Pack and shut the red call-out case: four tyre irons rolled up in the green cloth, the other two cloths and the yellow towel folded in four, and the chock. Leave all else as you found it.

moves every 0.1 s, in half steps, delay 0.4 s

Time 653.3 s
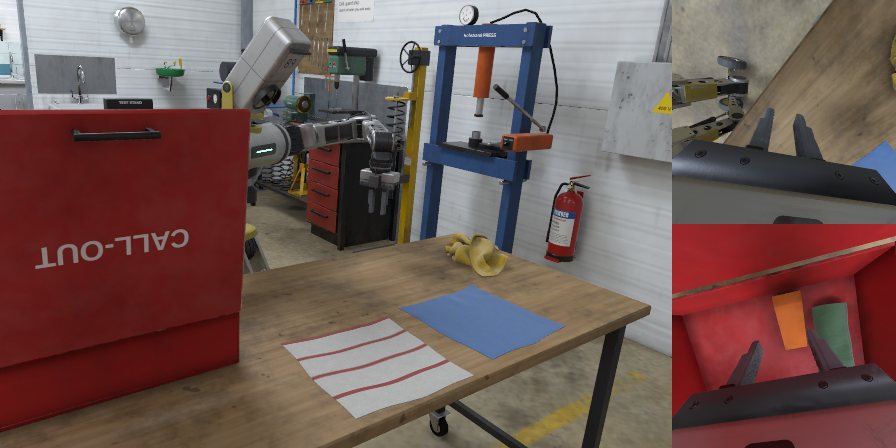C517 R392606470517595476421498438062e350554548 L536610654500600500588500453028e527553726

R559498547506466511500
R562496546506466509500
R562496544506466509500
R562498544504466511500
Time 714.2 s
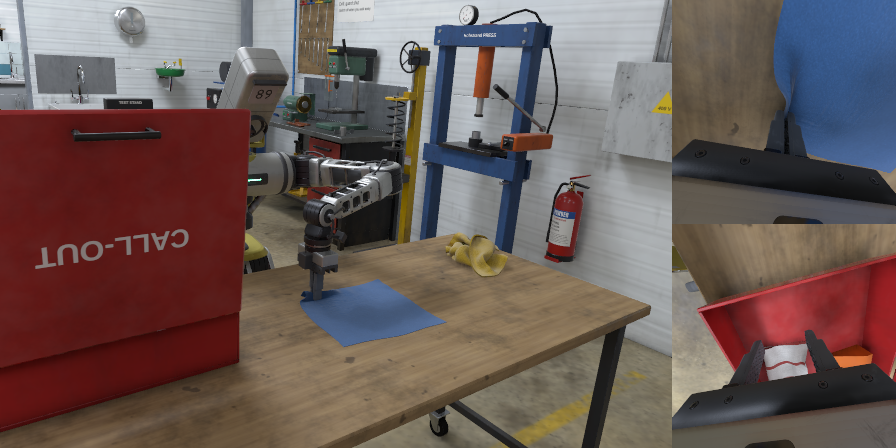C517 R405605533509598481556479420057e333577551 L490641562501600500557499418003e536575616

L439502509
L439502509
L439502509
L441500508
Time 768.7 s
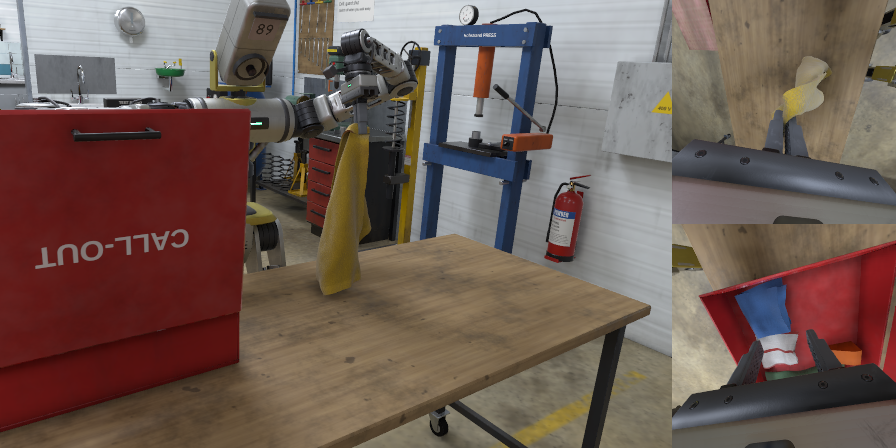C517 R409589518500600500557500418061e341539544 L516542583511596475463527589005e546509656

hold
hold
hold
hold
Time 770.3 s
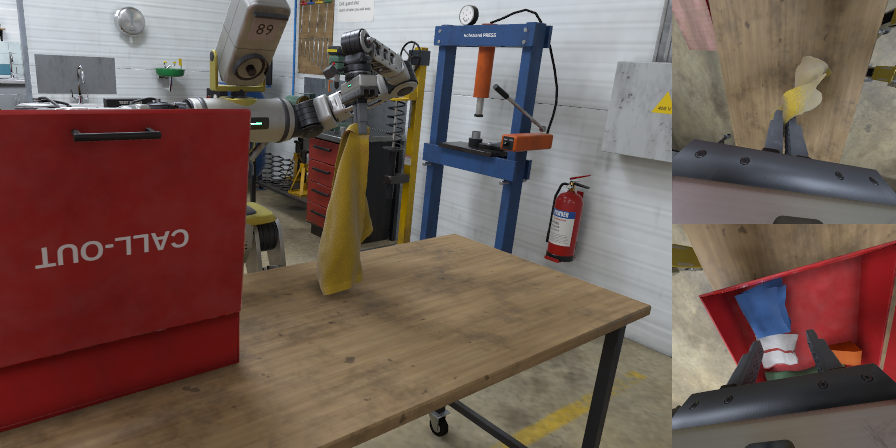C517 R409589518500600500557500418061e341539544 L516542583511596475463527589005e546509656

hold
hold
hold
hold
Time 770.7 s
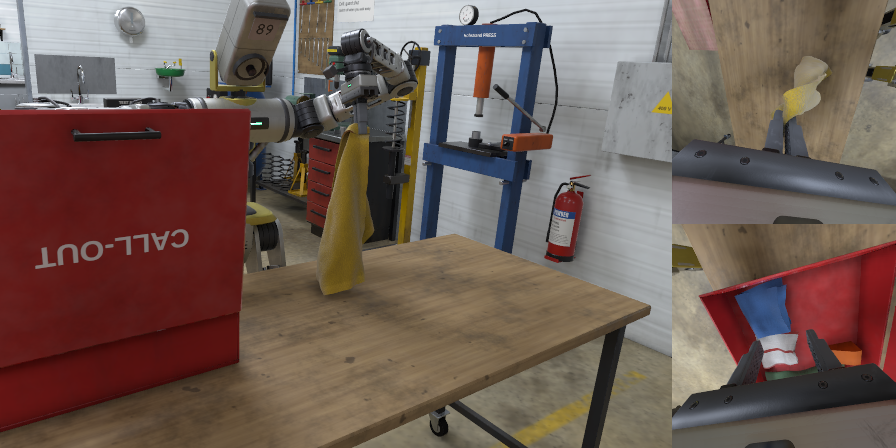C517 R409589518500600500557500418061e341539544 L516542583511596475463527589005e546509656

hold
L500500500500500500500
L502496500498502498500
L502492498498506498500
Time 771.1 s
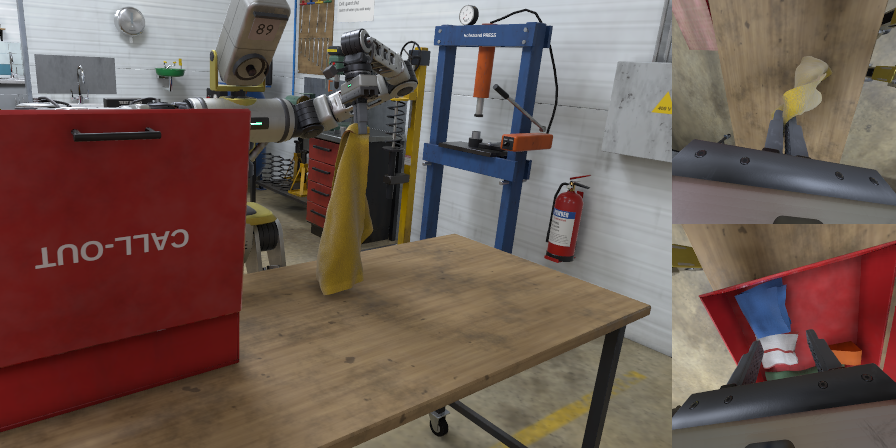C517 R409589518500600500557500418061e341539544 L516542583511596475463527589005e546509656

L502486498498510498500
L502482500497514495500
L504474501496518491500
L506470499494524489500
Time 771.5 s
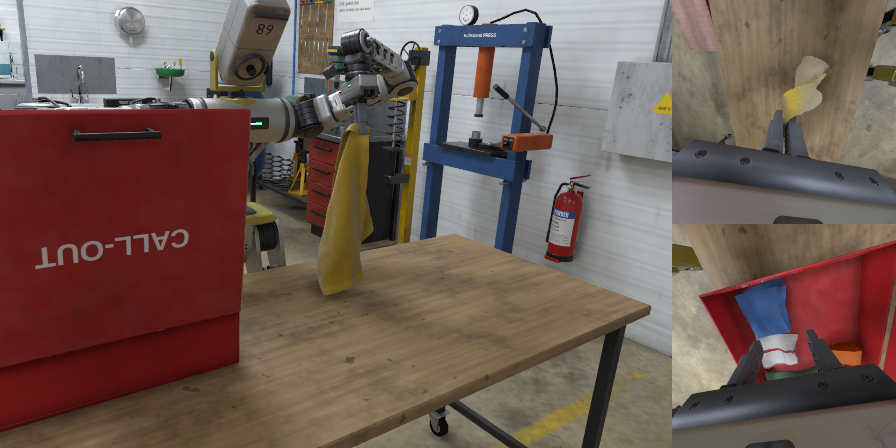C517 R409589518500600500557500418061e341539544 L517541583512596475464528589005e546509656

L504466499494528489500e496490511
L506462499493532486500
L506460499493532486500
L506460499493532486500
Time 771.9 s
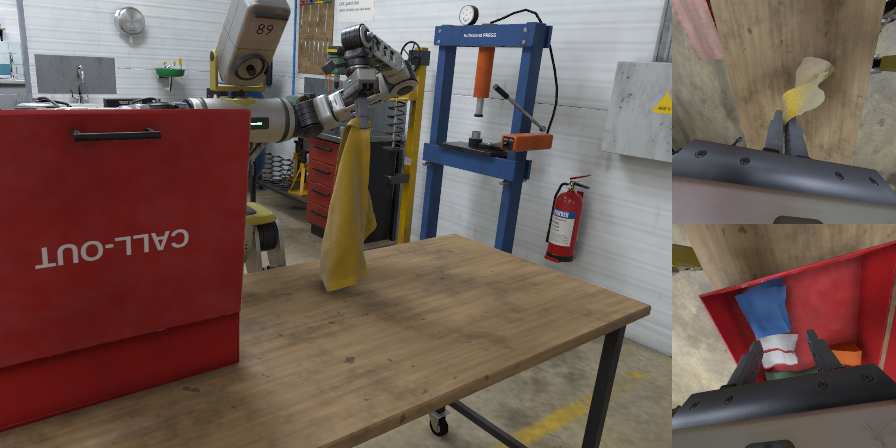C517 R409589518500600500557500418061e341539544 L517536582513595471477532592005e546508657

L505460497493534486500
L505462497493534486500
L505466497493532486500
L507468497495532487500
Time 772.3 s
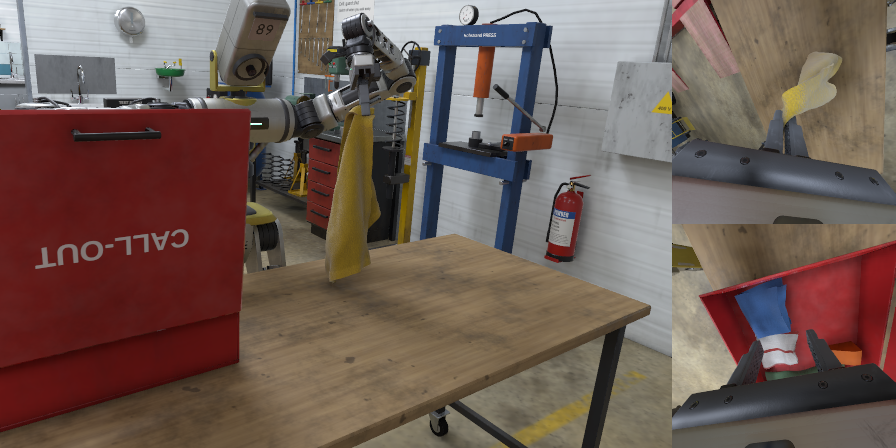C517 R409589518500600500557500418061e341539544 L518529582514592464498537593005e545507659

L507474497497532485500
L504480499499532484500
L504484499502532482500
L505486497502530482500
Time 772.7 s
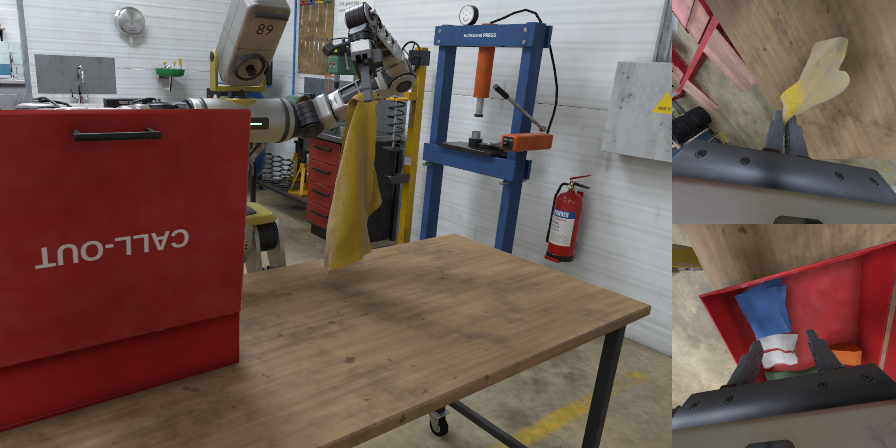C517 R409589518500600500557500418061e341539544 L520521582514588455525540588005e545507660

L505488497504530482500e496494499
L504488499504532480500
L504488499502532480500
L505490497502530480500
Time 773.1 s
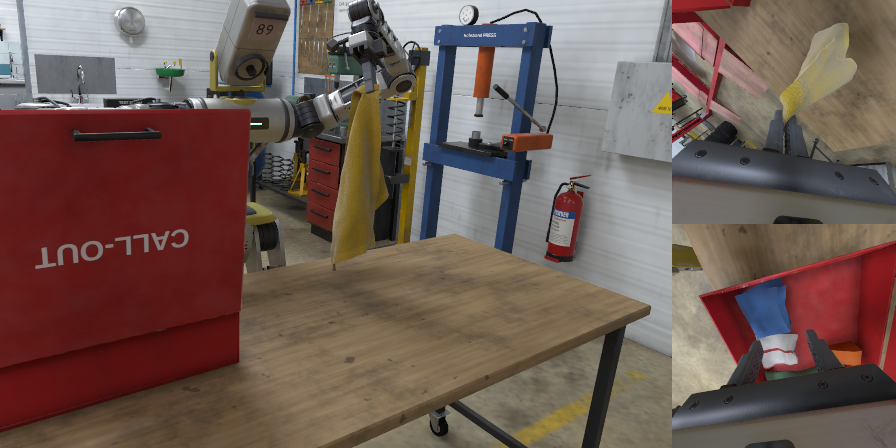C517 R409589518500600500557500418061e341539544 L521516581513587452550537579005e545507660

L505492497504530482500
L505492497504530482500
L505492497504530480500
L505492497504532480500
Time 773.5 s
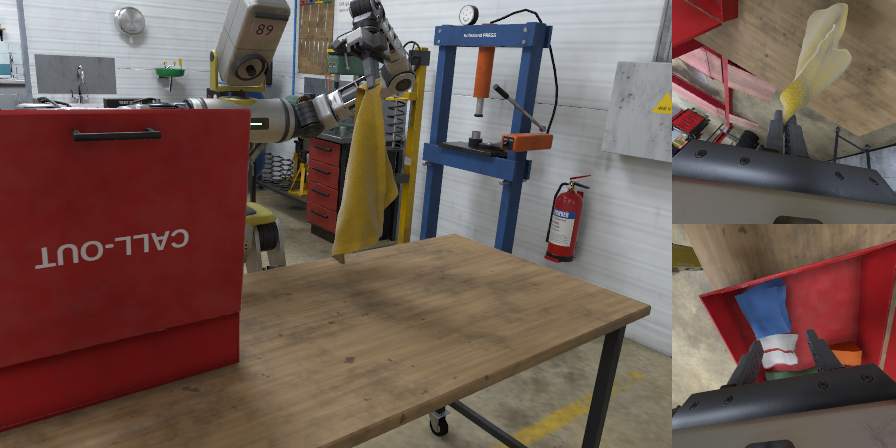C517 R409589518500600500557500418061e341540544 L522514581514586450571527565005e545507660

L505494497504532482500
L505494497504530482500
L505494497502530480500
L505494497502530480500e500498502
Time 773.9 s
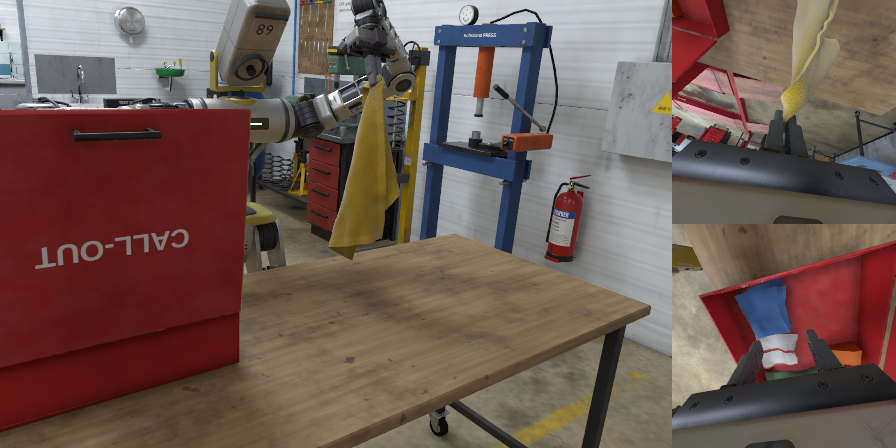C517 R409589518500600500557500418061e342540544 L523512580514585449588512546005e545507659

L505494497504530482500
L503494497504532482500
L502498498504532480500
L502498498504530480500
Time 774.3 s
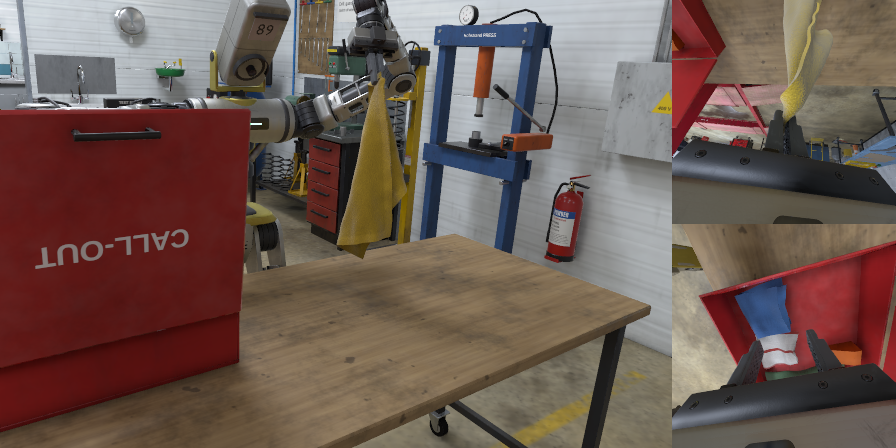C517 R409589518500600500557500418061e342540544 L524511579514584448596500527005e545507658

L502498498506530481500
L502498498506530481500
L503498497504530480500
L502498498504530480500
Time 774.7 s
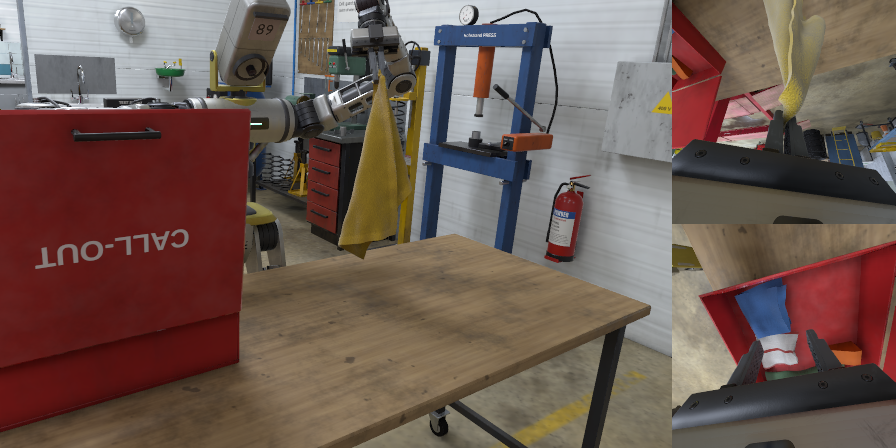C517 R409590518500600500557500418061e342539544 L525510579514584447599487504005e545508658

L500498498504530480500
L500498498504530480500e498496502
L502500498506530481500
L502498498506530481500
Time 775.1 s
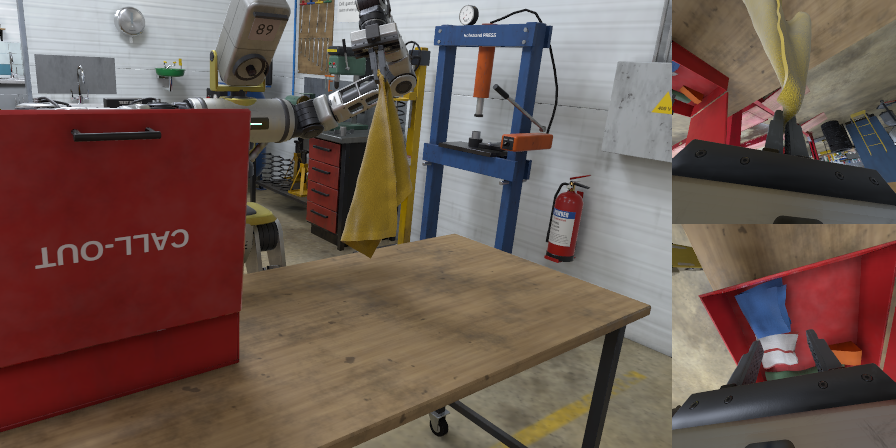C517 R409589518500600500557500418061e341539544 L525509578514584447593471479005e545508657

L501500496504530480500
L501500496504530480500
L502500498504528482500
L502498498505524485500
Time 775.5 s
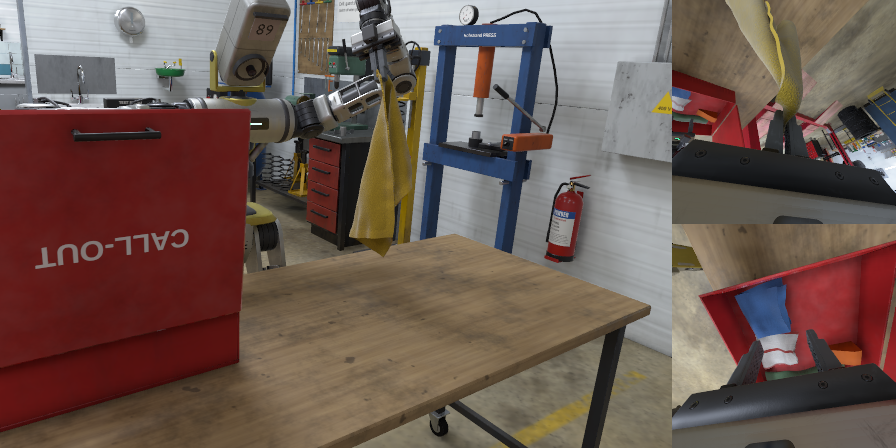C517 R409590518500600500557500418061e341540544 L526509578514584447583461460005e545508657

L502500498505520487500
L500500498502516488500
L500500500502512492500
L500498500501508496500
